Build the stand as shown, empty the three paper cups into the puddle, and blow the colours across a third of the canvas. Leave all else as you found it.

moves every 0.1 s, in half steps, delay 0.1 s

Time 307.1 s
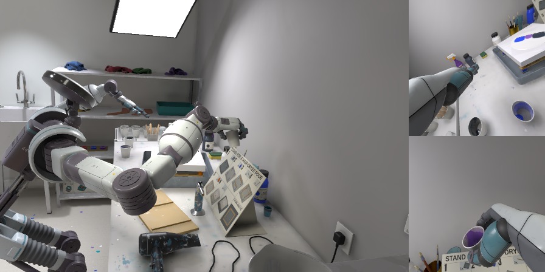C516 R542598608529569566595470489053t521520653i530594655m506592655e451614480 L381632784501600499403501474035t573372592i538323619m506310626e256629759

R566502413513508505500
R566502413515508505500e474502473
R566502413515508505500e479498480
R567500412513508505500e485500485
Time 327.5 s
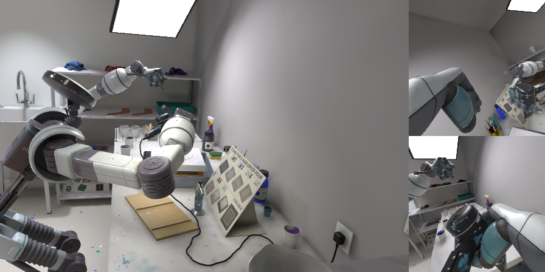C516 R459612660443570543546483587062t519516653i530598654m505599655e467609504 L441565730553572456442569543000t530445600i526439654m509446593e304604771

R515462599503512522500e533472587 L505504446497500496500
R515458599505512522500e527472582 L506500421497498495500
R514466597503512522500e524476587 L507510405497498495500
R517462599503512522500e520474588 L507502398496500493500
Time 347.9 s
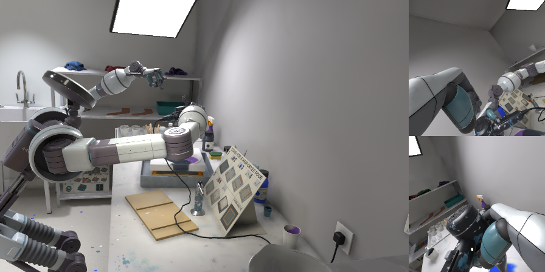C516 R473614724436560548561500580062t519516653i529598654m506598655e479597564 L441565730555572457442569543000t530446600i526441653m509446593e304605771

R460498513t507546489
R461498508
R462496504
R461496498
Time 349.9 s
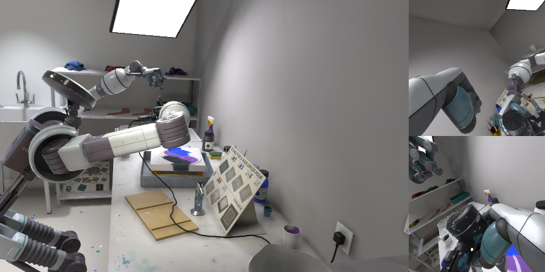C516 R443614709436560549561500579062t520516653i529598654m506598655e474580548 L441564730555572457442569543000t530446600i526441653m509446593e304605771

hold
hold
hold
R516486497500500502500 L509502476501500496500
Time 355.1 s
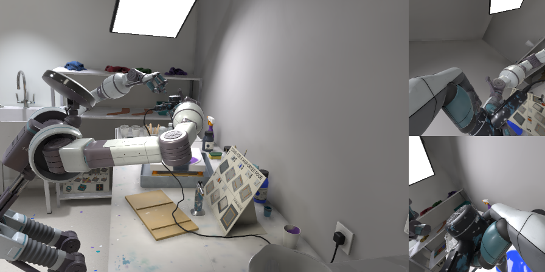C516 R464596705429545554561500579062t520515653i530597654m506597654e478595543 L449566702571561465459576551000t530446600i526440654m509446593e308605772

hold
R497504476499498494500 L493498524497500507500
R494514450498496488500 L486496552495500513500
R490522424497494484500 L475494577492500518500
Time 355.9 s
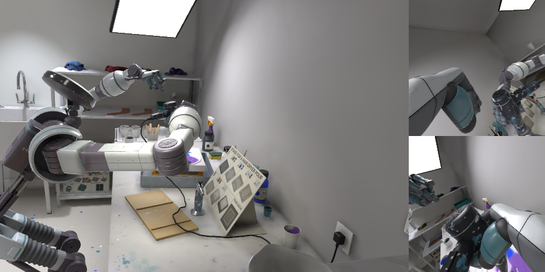C516 R461604682435559549555491583062t520515653i530597654m506597654e473601520 L440567724559570459446571545000t530446600i526440654m509446593e300607771

R487532397494490479500e468522415 L460532564503484524500e456498495
R487532397494490479500e464524416 L454540555507478525500
R487532397495488478500e462522416 L449548551510476527500
R487530399495488478500e456520415 L446556554509476525500
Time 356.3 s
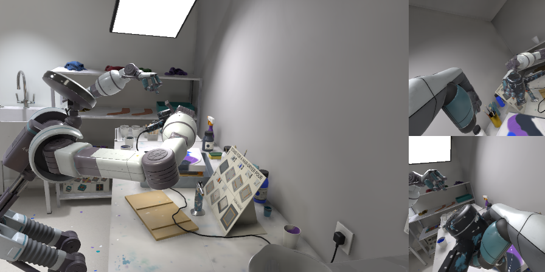C516 R459612660443570543547485587062t521515653i529597654m506597654e465606501 L430576739550580467430560538000t530446600i526440654m509446593e289606770

R487532399494488479500e452518416 L442562557509478525500
R487534399494488479500e446520419 L440564557507478525500
R487532399495490478500e440520421 L442566555509478525500
R487532399495490478500e435520422 L442566555509478525500
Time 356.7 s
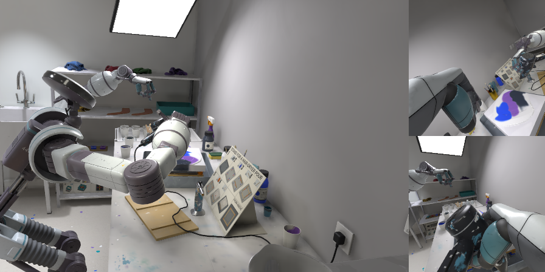C516 R456619638452579537538480590062t522515653i529597654m506597654e453610482 L418590751539590479415544528000t530446600i526440654m509446593e276609767

R487532397494488479500e429518423 L442564555509478525500
R487532397494488479500 L442564557509478525500
R487532399494488479500 L442566557509478525500
R487534399494490479500 L442566557509478525500
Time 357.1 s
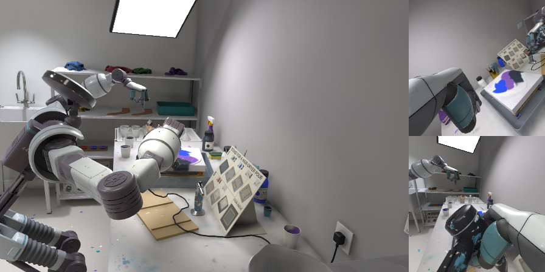C516 R453627616464587532528477593062t522515653i529597654m506597654e436614466 L404604764526596490405527515000t530446600i526440654m509446593e266612764

R487532397495490478500 L442566557509478525500
R485532397495490478500 L442566557509478525500
R487534397494488479500 L444562557509478525500
R489534398493488477500e400520450 L455552546506482521500
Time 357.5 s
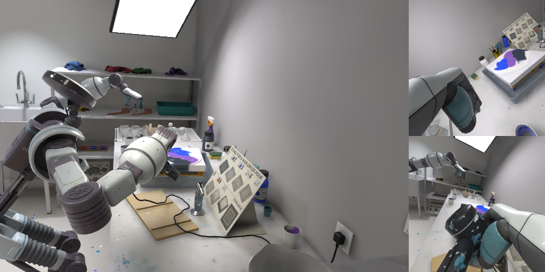C516 R451634597475592529519475595062t522515653i529597654m506597654e420617455 L393617775511599498401511502000t530446600i526440654m509446593e261614762

R491534398493488475500t504548488i500470493m501483495e396526454 L469540535505486515500
R495534397492488473500e396526462 L483522518
R503532395492486471500e400520470 L495506505503498504500
R511534396493488477500e405520475
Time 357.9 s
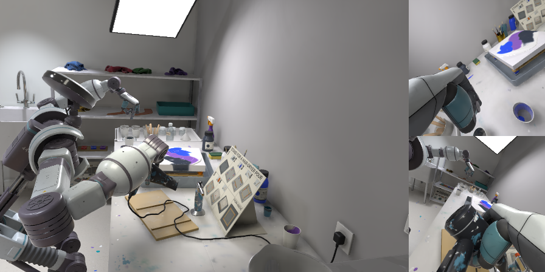C516 R450642575492597525506476597062t522515653i530597654m506597654e396622445 L385626783500600501400501492000t530446600i526440654m509446593e257616760

R518532398495492485500e417520483
R524532399495494487500e428522488
R530532400495494485500
R537532402492492483500
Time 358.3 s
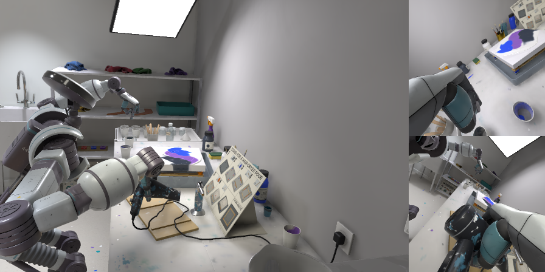C516 R454651550506597523495477597062t521515653i530597654m506597654e373628441 L385626783500600502400500492000t530446600i526440654m509446593e258616760

R541530404492492483500e467512497
R546528407492494483500e475514497
R548528408492494481500e482514500 Le502500500
R547530411492492479500e486512501
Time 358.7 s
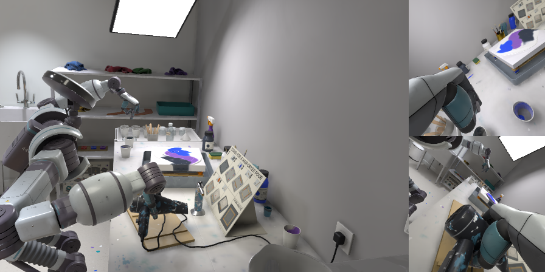C516 R463657532516596522487480597062t521515653i530597654m506597654e367631441 L385627783500600502400500492000t530446600i526440654m509446593e258616760

R543536413492492479500e486512501
R536550429493494485500e488514501 L498500498
R526562450494498493500
R515558472495500497500
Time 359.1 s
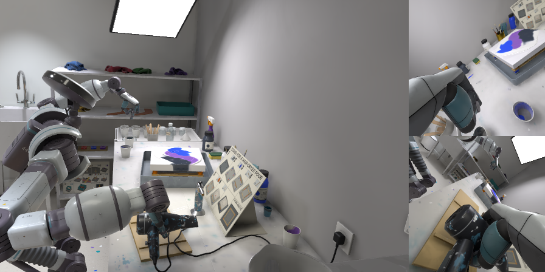C516 R472666514529594521479485597062t522515653i530597654m506597654e364634441 L385626783500600502400500492000t530446600i526440654m509446593e258615760

R506544489
R500522498
hold
hold
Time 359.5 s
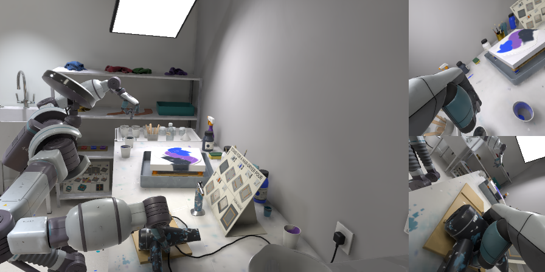C516 R475677511530593520479487597062t522515653i530597655m506597654e364635441 L385626783500600502400500492000t530446600i526440654m509446593e257615760

hold
hold
hold
hold
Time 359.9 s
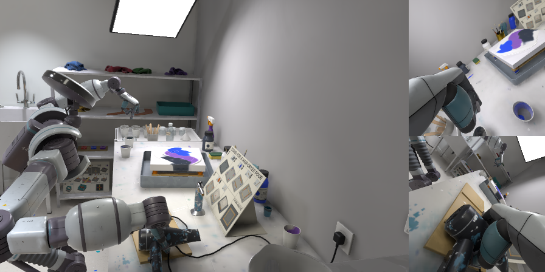C516 R475677511530593519479487597062t522515653i530597654m506597654e364635441 L385626783500600502400500492000t530446600i526440654m509446593e257615760

R499486504500500500500 L515500483499502496500
R498476509500500498500t503548488m500483496 L533502460499506494500
R499466513499502496500 L552504438498510490500
R497460517501502496500 L564504425498510488500
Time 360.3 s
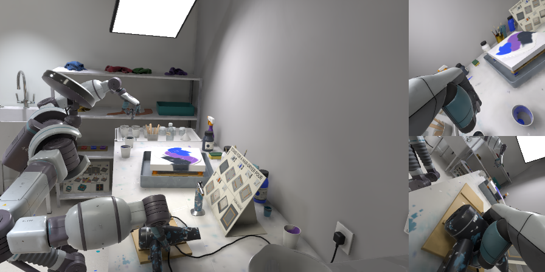C516 R475674512531593519479487597062t522515653i530597655m506597654e363634441 L390627777503600501400503495000t530446600i526440654m509446593e260615761

R497454517501502496500e498508500 L567506419495512487500
R497452517501502494500e498506500 L564506417495512487500
R497450517501502494500e500502500 L562506416495512487500
R497450515501502496500 L560508414497512486500
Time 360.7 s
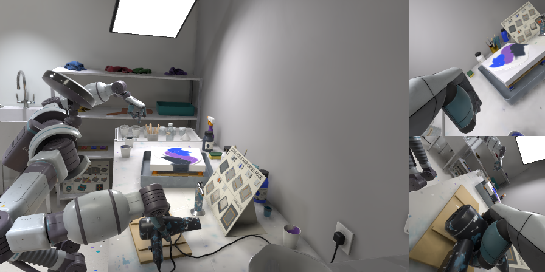C516 R475665515536591520479487597062t521515653i530597654m506597654e363635441 L404628760511599499401511503000t530446600i526440654m509446593e266614764

R499446513501502496500 L559510412497512486500
R500444510501500494500e504496501 L557510410495512487500e537500513
R501442506500502492500e504502501 L553512409495512487500e540502514
R503440504502502491500 L551514410495512487500e539502512
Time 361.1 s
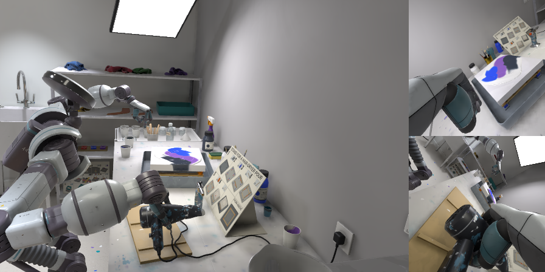C516 R475654518540589521480487597062t521515653i530597654m506597654e364635441 L417630740520598495403520511000t530446600i526440654m509446593e275613767

R502438502502502489500 L546514407495514485500e537498511
R504436497502502489500 L543516405495514485500e541500510
R503434495502504489500 L539514404497512486500e543500511
R505434493500504492500 L537518402497512486500e549502510
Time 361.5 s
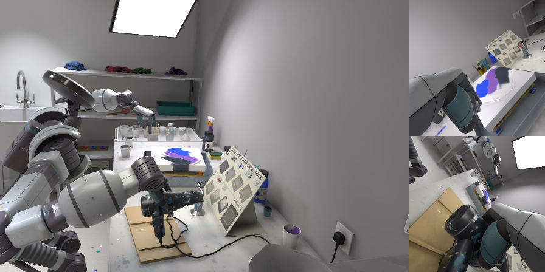C516 R476640518547586522481486597062t522515653i530597654m506597654e365636441 L428633720529595490407530520000t530446600i526440654m509446593e285612769

R504432491500502492500 L534518401495512487500e553502509
R504432491500502490500 L533520403495512487500e557504509
R504434491500502490500 L531520402495512487500e559500508
R504434491500502490500t500548488m501483496 L531520402495512487500e563494507
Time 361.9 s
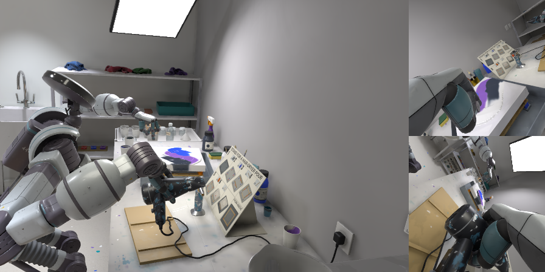C516 R477626516553582522482485597062t523515653i530597654m506597654e368636441 L436637699536592485412539527000t530446600i526440654m509446593e297613772

R505432493500502490500 L531516402497512486500
R505434493500502490500 L531518404498512488500
R505444493498502492500 L526514419496510491500e569494500
R503460493497502495500 L518512441496506493500e549496500
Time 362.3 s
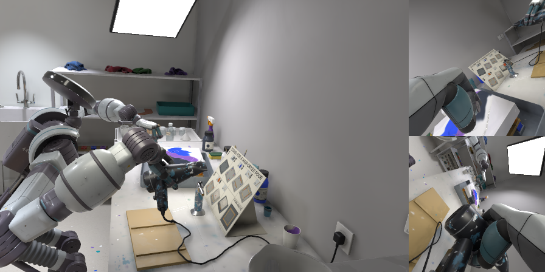C516 R479614515559578523482485597062t523515653i530597654m506597654e371635441 L442640680542589481417546533000t530446600i526440654m509446593e310612772

R500476498 L508504470
hold
Rt499548488 L498500500500500498500
hold
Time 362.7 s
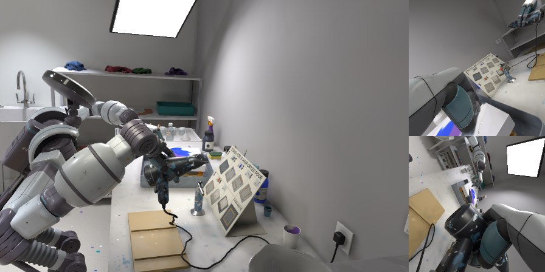C516 R479609515561576523482485597061t523515653i530597654m506596654e373634441 L445642672544587478420549534000t530446600i526440654m509446593e317611772

R500498498498500500500
hold
R500494500
R506484517498502498500
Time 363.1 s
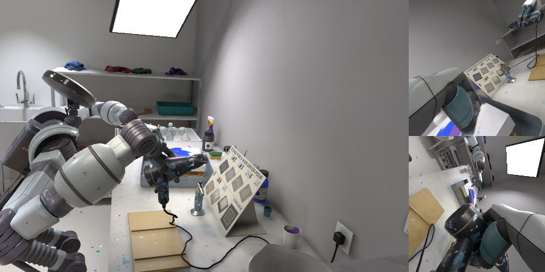C516 R479609514561576523483484597061t523515653i530597654m506596654e373634441 L445642672544587478420549534000t530446600i526440654m509446593e317612772

R516474536497506496500
R528464555497510495500t498547488e550482504 L500500502
R535454568498510492500
R538448576498510490500
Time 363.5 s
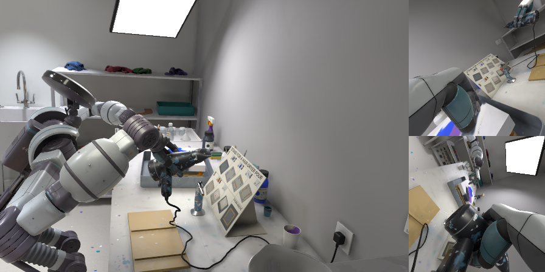C516 R484603523564574520487485598061t521516653i530597654m506596654e382630442 L444642672544587478420549534000t530446600i526440654m509446593e317612772

R538448576500512490500
R536448576500512490500
R536448576500510492500
R536450576500510492500
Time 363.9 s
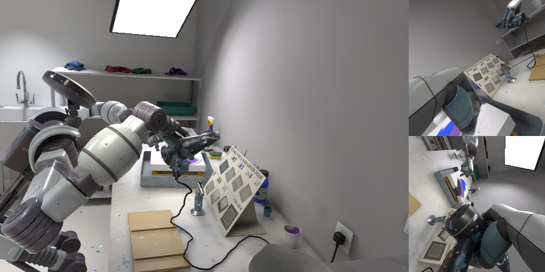C516 R492594537570570515494485599061t520516653i530597654m506597654e393624444 L445642672544587478420549534000t530446600i526440654m509446593e317612772

R538450574502512489500
R535448568502512489500
R534446562502512489500
R532446557500510492500
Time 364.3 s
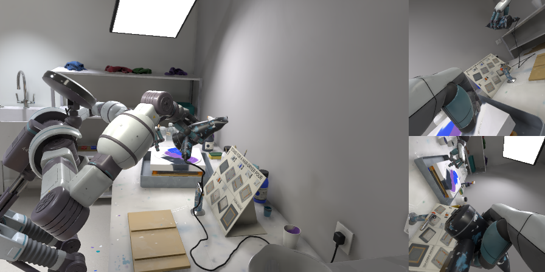C516 R502581554576565509502483599061t519516653i530597654m506597654e414616452 L445642672544587478420549534000t530446600i526440654m509446593e317612772

R531448551501508494500t503547489m501483496
R527448543501506494500
R524448538501504496500
R523448534499504496500
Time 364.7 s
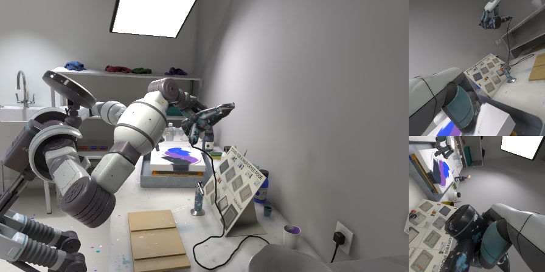C516 R508572563579562506507482598061t519516653i531597654m507597654e425612458 L445642672544587478420549534000t530446600i526440654m509446593e317612772

R523450530499504496500t504547489e547474537
R520452526499504496500
R519452523
R519454523500504498500
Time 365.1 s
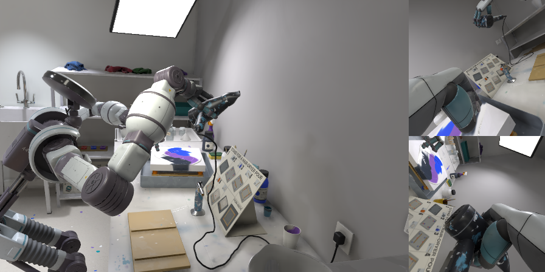C516 R514560570580559503509482598061t519516653i531597654m507597654e438606469 L445642672544587478420549534000t530446600i526440654m509446593e317612772

R519454521501504496500
R519454521501504496500
R517456521500504498500
R514460518500502498500t504547488
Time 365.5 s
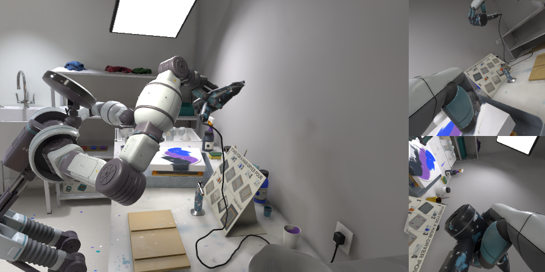C516 R518552574581558502511481597061t520516653i531597654m507597654e443602474 L445642672544587478420549534000t530446600i526440654m509446593e317612772

R511470514500502498500
R505484505
hold
R498496498
